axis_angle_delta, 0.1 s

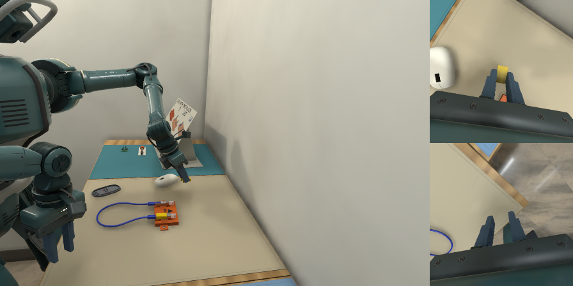R 327 -228 91, 0 1 -100, -31 -95 -1, 28. L 511 207 85, 37 27 -89, 59 -81 0, 18. Base. Camera 666 -695 508, -6 95 -30, 99 8 7

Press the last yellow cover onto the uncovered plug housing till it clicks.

right position: 0.0 0.0 0.0
left position: -3.3 -4.3 -0.9; rotation: 0.00 0.00 -1.00 9.0; gripper: 0.0
base: 0.0 0.0 0.0
